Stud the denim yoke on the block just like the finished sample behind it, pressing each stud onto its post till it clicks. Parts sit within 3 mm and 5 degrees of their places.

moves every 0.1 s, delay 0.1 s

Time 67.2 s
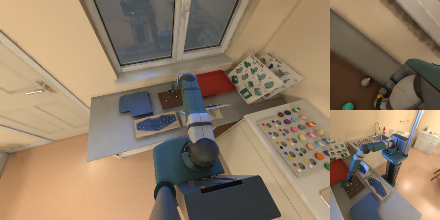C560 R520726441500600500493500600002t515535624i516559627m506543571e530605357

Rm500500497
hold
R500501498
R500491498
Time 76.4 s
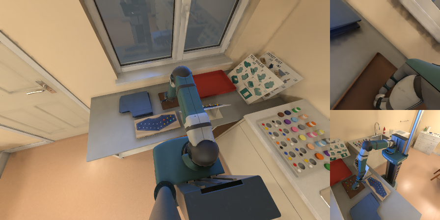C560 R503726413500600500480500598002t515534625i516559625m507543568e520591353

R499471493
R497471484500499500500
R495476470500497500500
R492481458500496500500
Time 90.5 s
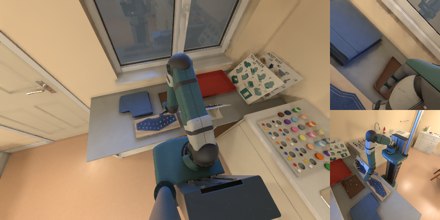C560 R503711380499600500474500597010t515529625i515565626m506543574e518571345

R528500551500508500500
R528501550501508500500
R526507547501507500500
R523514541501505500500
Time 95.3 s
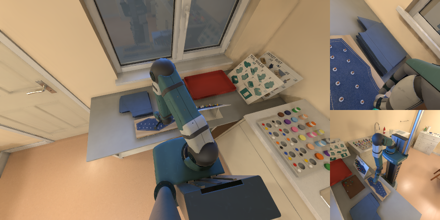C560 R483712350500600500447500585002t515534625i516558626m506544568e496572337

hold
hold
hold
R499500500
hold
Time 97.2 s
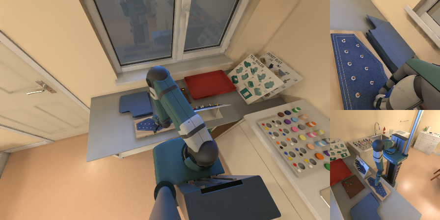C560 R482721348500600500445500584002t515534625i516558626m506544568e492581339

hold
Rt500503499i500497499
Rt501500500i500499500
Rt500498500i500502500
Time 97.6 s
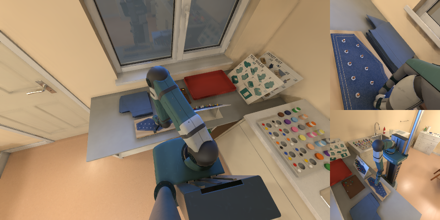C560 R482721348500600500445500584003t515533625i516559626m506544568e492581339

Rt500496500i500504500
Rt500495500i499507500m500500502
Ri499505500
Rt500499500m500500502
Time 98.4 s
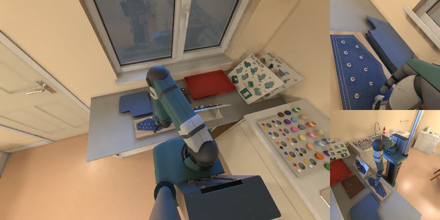C560 R482718348500600500445500584011t515529625i515565626m506544572e493578338

R510478512500505500500m500500502
R518485523500508500500m500500502
R526493534500511500500
R531498541500513500500
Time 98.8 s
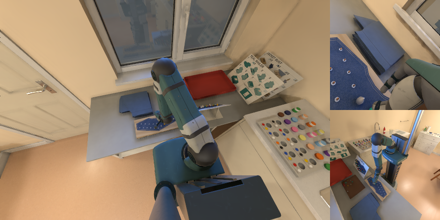C560 R488711357499600500455500589011t515529625i515565626m506543574e502571339

R533500543500513500500
R533500542500512499500
R534500542500512499500
R534499542500511500500
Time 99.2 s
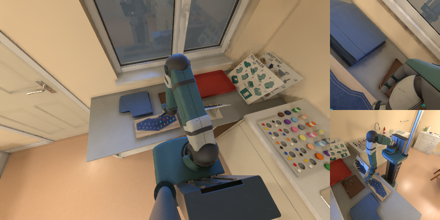C560 R501711375500600500472500596011t515529625i515565626m506543574e515570344

R535500543500511500500
R535500543500510500500
R534499542501509499500
R534499542501508499500
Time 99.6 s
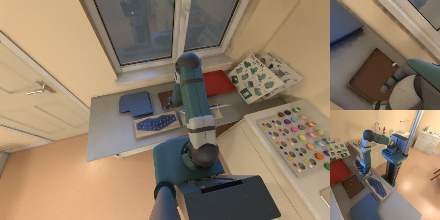C560 R515711393500600499486500599011t515529625i515565626m506543574e525572347

R534500542500508500500
R534501542500508500500
R533501542501507500500
R532505539501506500500
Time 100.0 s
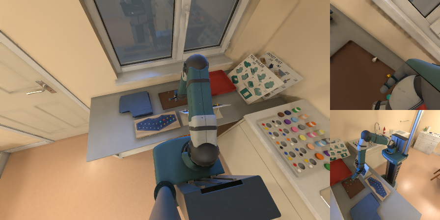C560 R528712411499600499498501600011t515529625i515565626m506543574e534577350

R529511536501505500500
R523515527500504500500
R513516515
R506512506501501500500
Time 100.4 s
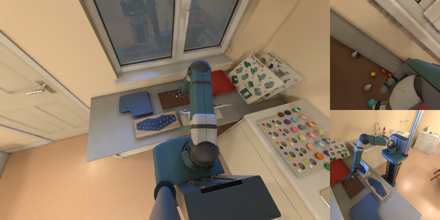C560 R537717422500600499504501600011t515529625i515565626m506543574e539586353

hold
hold
R501500500
hold
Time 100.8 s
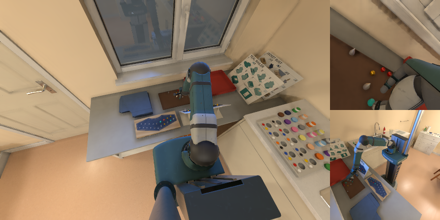C560 R538719423500600500504500600011t515529625i515565626m506543574e539587354

R500504500
R500511499
R500516499
R500515500
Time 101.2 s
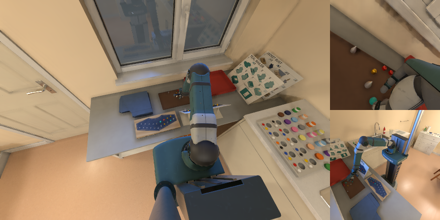C560 R538722423500600500504500600011t515529625i515565626m506543574e539591355

R500513500t500502500i500498500
R500510500
R500507500
hold
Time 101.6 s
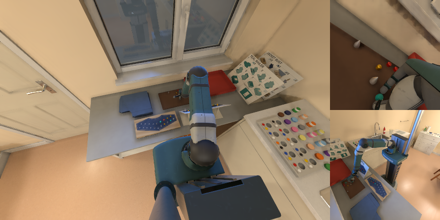C560 R538727423500600500504500600008t515530625i515563626m506543574e539595356

hold
Rt501507500i501493500
hold
Rt500507499i501492499
Rt500502499
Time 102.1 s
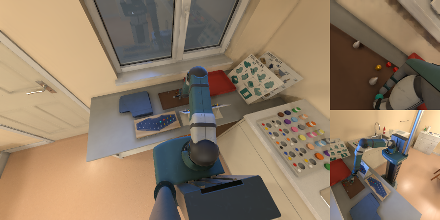C560 R538726423500600501504499600003t515534625i515560627m506543574e539595356

Rt500506498i501491497m500500499
Rm500500497
hold
Rm500500497
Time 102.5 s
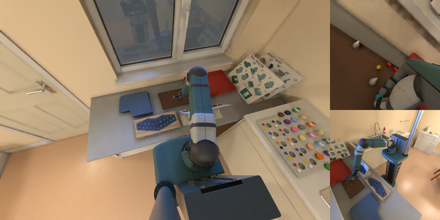C560 R538726423500600501504499600002t515535625i516559626m506544572e539595356

Rm500500497
Rm500500497
hold
R500500498
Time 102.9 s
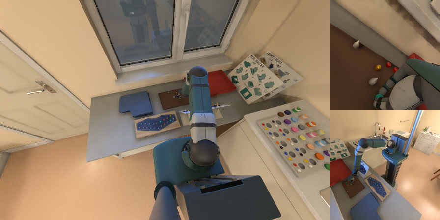C560 R538727423500600501504499600002t515535625i516559626m507544568e539595356

R500491498
R499480498
R494471494500499500500
R488470487500497500500
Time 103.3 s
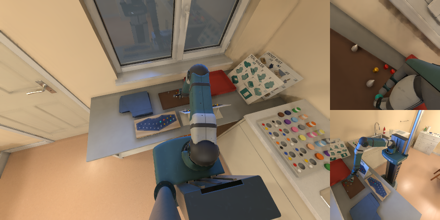C560 R537719422500600500503500600002t515535625i516558626m507544568e539588354

R479475476500496500500
R471481466499494500500
R465490461499493500500
R463496459499492500500
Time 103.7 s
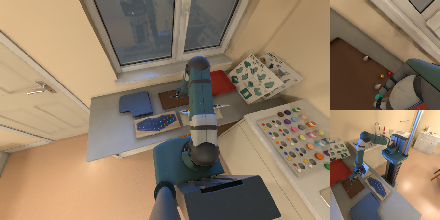C560 R526711409500600500495500600002t515535625i516558626m507544568e533576350

R462500458500491500500
R462500458500491500500
R462500458499490500500
R461501458499490500500
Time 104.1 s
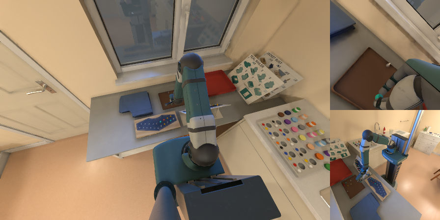C560 R511711391500600500482500598002t515534625i516558626m507544568e523572347

R461501458500489500500
R461500458500488500500
R461500458499488500500
R461500458499488501500
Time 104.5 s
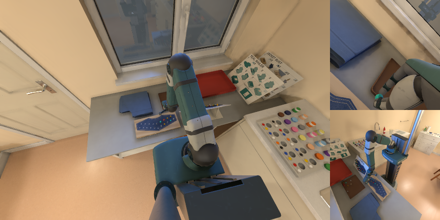C560 R496711374500600500465500594002t515534625i516558626m507544568e511570343

R461501457500487501500
R462501457500486500500
R463501459499486500500t502507498i501494498m500500499
R466501463499487500500
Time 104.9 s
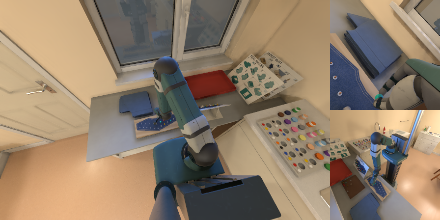C560 R480711357500600500447500585002t515534625i516558626m507544568e497570336

R475505472500491501500
R484508483500494501500
R492506492
hold
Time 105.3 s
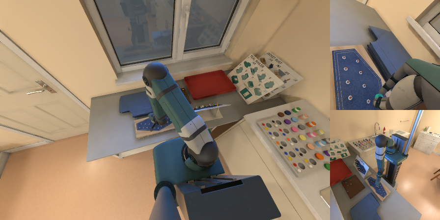C560 R473713349500600500439500580002t516535625i516558626m507544568e490573333

hold
R499500499
hold
Rt499507498i501494499
R500504500
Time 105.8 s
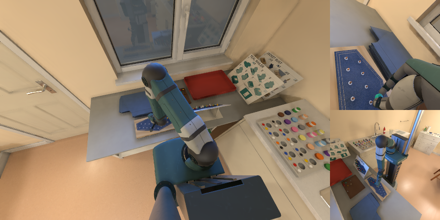C560 R473713348500600500439500580002t516535625i516558626m507544568e490573333

R501513501
R501516501
R501513500
R500508500
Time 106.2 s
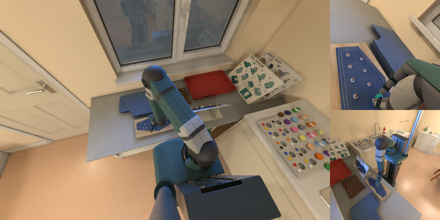C560 R473718348500600500439500580002t515535625i516559626m507544567e489578335

R500506500
R500504500
hold
hold
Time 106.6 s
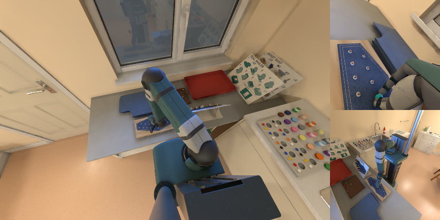C560 R473720348500600500439500580002t515535625i516559626m507544567e488580335

Rt501505499i501495499
Rt500502500i500498500
Rt500499500i500501500
Rt500497500i500503500
Rt500495499i499505499
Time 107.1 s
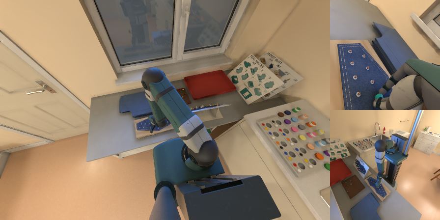C560 R473720348500600500439500580004t515534625i516560627m507544567e488580335

Rt500493500i499507499m500500502
Rt500497500i499504499m500501503
Rm500501504
R500498500i500499500m500500502
